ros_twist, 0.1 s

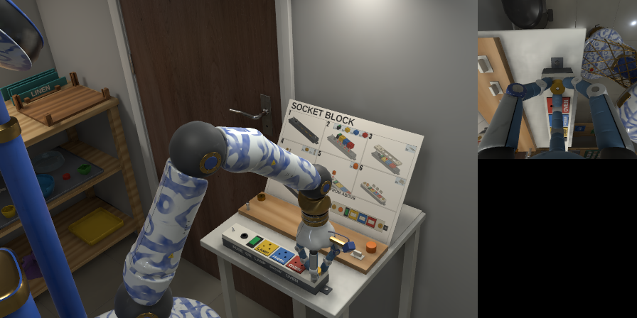R 469 -20 56, 0 0 -100, -96 28 0, 21, tips 0 -18 147, 16 9 147, -16 9 147. Base. Camera -102 -731 934, 41 75 -52, 84 -53 -10

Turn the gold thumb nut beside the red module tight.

twist: {linear: {x: 0.000, y: 0.000, z: 0.000}, angular: {x: 0.00, y: 0.00, z: -1.05}}
gripper: {position: 0.005}
thumb: {thumb_x: 0.000, thumb_y: 0.040, thumb_z: -0.019}
index: {index_x: -0.053, index_y: -0.031, index_z: -0.027}
middle: {middle_x: 0.050, middle_y: -0.029, middle_z: -0.029}
cmd_vel: {linear: {x: 0.000, y: 0.000}, angular: {z: 0.00}}
